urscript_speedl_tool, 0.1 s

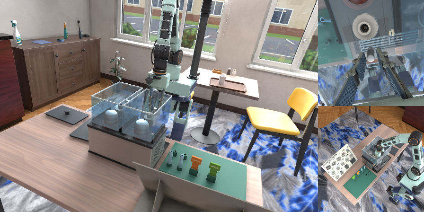R 34 465 925, 0 100 0, -95 0 31, 28. Base. Camera 691, 5 44 90, 99 -11 0

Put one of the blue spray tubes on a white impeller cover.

speedl(in_tool([0.000, 0.000, -0.091, 0.00, 0.00, 0.00]), a=5)
rq_move(204)
set_base([0.000, 0.000, 0.00])
